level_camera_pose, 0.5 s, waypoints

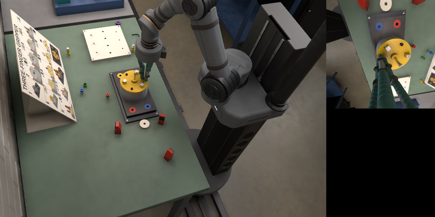R 51 1026 854, 0 100 0, -58 0 -82, 7. Base. Camera 1138, 10 82 56, 99 -12 0
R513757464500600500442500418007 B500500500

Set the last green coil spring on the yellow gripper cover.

R513756464500600500442500419022
